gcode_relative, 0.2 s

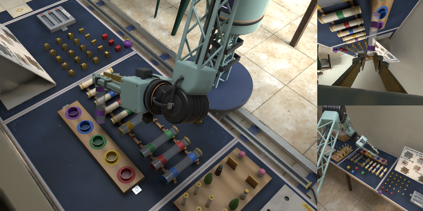R 881 141 188, 10 -90 -43, 91 -10 41, 28. Base. Camera 1202 711 896, -43 -43 -79, -75 66 5

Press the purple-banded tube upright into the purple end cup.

G91 G1 X21.2 Y-16.3 Z8.4 A-8.8 B5.6 C8.9 S18.7
